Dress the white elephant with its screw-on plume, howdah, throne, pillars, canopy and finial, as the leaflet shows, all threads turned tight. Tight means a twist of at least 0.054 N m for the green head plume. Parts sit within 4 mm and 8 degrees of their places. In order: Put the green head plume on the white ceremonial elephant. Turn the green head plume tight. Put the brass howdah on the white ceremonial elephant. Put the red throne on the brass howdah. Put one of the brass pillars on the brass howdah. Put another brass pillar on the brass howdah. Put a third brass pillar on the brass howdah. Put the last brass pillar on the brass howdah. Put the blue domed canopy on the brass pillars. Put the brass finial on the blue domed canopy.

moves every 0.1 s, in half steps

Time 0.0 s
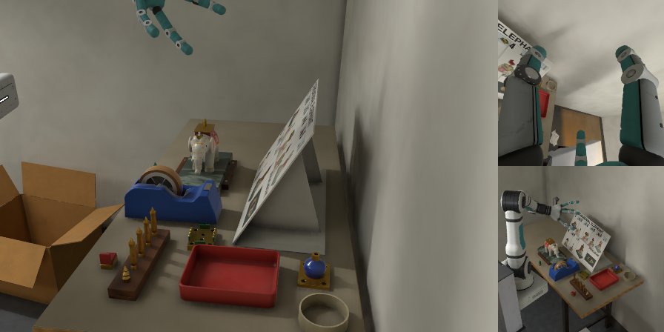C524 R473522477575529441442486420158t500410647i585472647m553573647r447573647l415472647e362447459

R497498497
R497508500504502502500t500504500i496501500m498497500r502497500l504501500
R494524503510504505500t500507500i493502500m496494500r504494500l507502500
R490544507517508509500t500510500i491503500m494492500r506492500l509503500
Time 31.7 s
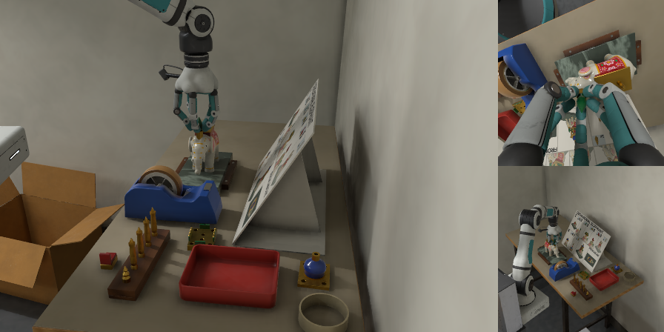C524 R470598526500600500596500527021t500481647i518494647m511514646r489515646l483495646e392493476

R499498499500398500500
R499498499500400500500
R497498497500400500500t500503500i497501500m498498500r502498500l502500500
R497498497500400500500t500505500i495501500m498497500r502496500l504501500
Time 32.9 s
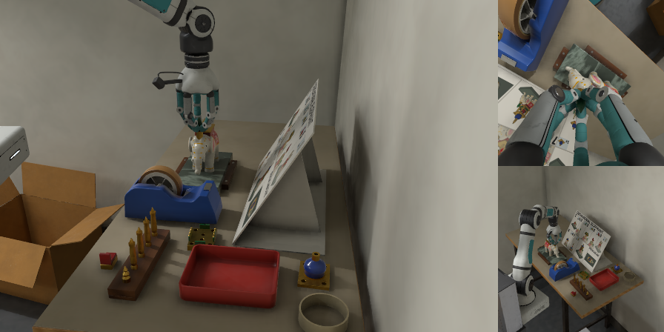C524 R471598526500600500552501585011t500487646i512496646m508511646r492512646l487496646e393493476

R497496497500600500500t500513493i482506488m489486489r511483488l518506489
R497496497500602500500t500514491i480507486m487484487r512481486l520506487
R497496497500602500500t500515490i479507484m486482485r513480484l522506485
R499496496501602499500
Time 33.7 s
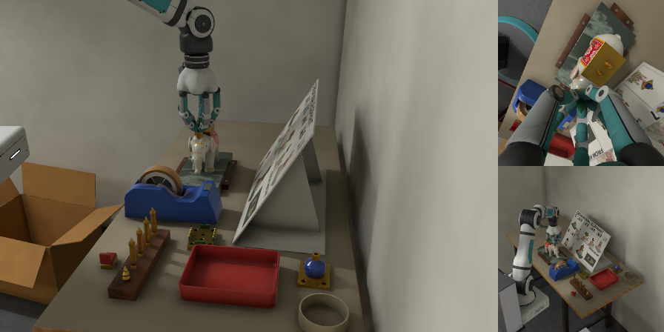C524 R471598526500600500585500448011t500488646i512495646m510509646r494512646l487497645e392493476

R497496497500602500500i479509485m484484485r510479485
R497496497500602500500
R497496497500602500500i480512485m481486485r506477486l521501487
R499494496500582500500i481515485m479488485r504476486l521497487
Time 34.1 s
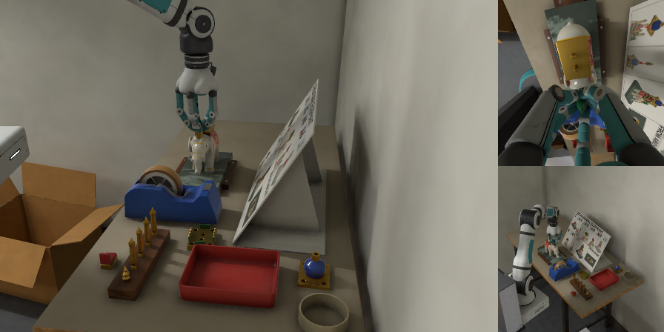C524 R471598526500600500526500403011t500488645i510491645m513505645r499514645l488502644e393493476

R499494496501542499500i482517485m477490486r501475486l522493487
Ri483518485m476492486l522491487
R497494497500502500500t501515491i483519485m476493487r499474487l523490487
Rt501516491i483520485m475494487r498473486l524489486
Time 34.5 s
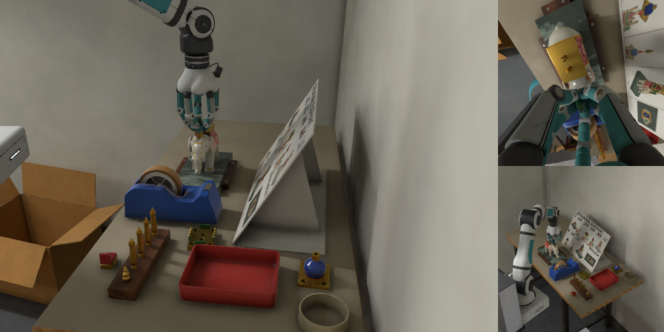C524 R471598526500600500516500401011t500487646i510492646m513505645r499513645l487501645e393493476

Rt501516491r497473486l524487486
Rt501509495i490511492m488494493r502485492l514498493
Rt500501499i499501499m499500499r500498499l501501499
Rt500499500i500499500m500501500r499500500l500501500
Ri500500499r499500500l499500500
Rt500500499i500500499m499501499r498500499
Rt500499499l499500499
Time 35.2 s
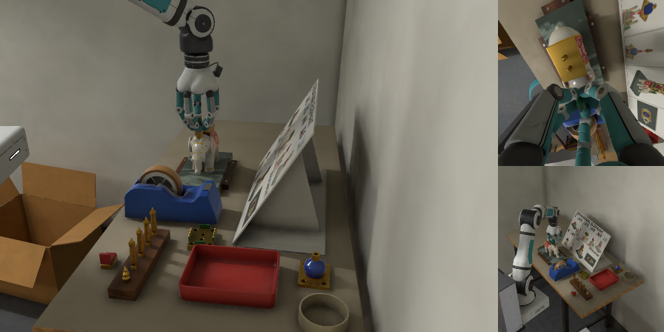C524 R471598526500600500515500401015t500485646i513491646m515506645r499515645l485501645e392493476

Rt500496499i503500499m501504499r496503500l496499499
Rt500495500i505501500m501508501r492504501l495496501
Ri505502501m499509502r492502502l496494502
Rt500498501i504502501m498507502r494500502
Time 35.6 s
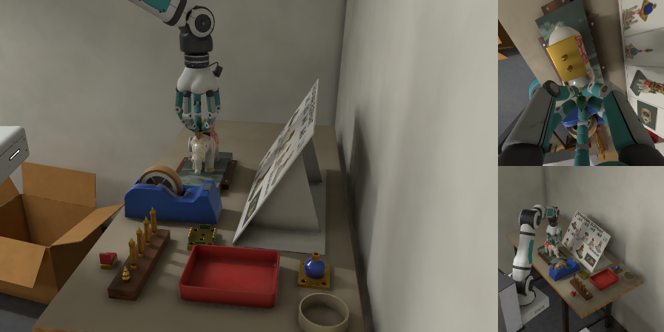C524 R471598526500600500515500401024t500480646i518492646m514514646r491518646l481496646e392493476

Rr496499501l499497501
Ri502501500l499498500
hold
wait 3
R497478497
